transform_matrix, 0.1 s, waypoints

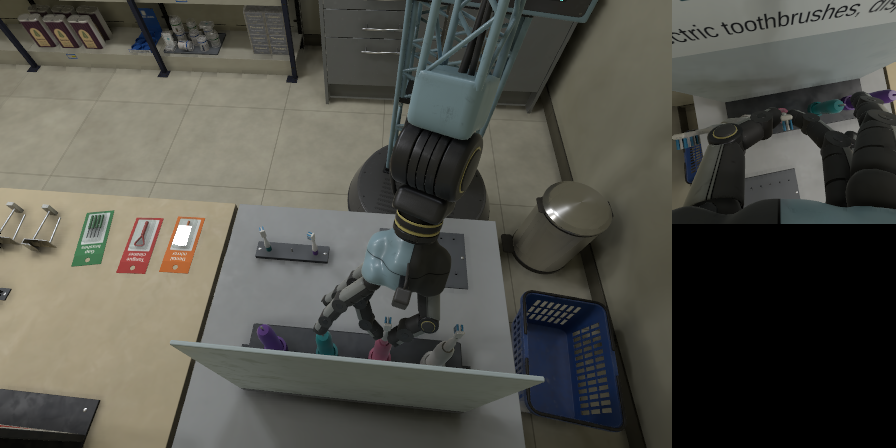R 848 16 220, 50 -1 -86, 0 -100 0, 4, tips 0 -14 175, 30 95 176, 0 12 177, -30 103 173. Camera 1021 13 803, -48 -19 -85, -32 95 -3
matrix: 0.863 -0.003 0.504 0.848 -0.001 -1.000 -0.006 0.016 0.504 0.005 -0.863 0.220; gripper: 0.004; thumb: 0.000 -0.014 0.175; index: 0.030 0.095 0.176; middle: 0.000 0.012 0.177; ring: -0.030 0.103 0.173

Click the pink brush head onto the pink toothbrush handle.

matrix: 0.864 -0.016 0.504 0.847 -0.017 -1.000 -0.004 0.016 0.504 -0.005 -0.864 0.209; gripper: 0.000; thumb: 0.000 0.013 0.160; middle: 0.000 -0.028 0.151; ring: -0.030 0.108 0.170
